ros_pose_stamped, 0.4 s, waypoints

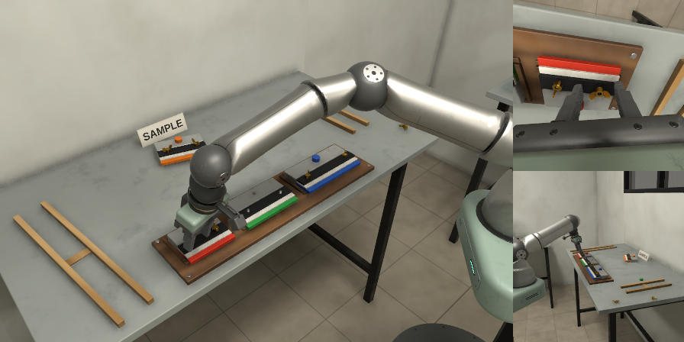R 721 163 65, 23 -11 -97, 44 90 0, 44. Camera 481 813 768, 13 -78 -61, -99 -17 0
pose: {position: {x: 0.7213, y: 0.1630, z: 0.0648}, orientation: {x: 0.223, y: 0.966, z: -0.027, w: 0.125}}
gripper: {position: 0.0436}

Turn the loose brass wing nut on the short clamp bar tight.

pose: {position: {x: 0.7208, y: 0.1706, z: 0.0647}, orientation: {x: 0.225, y: 0.974, z: -0.002, w: 0.002}}
gripper: {position: 0.0036}
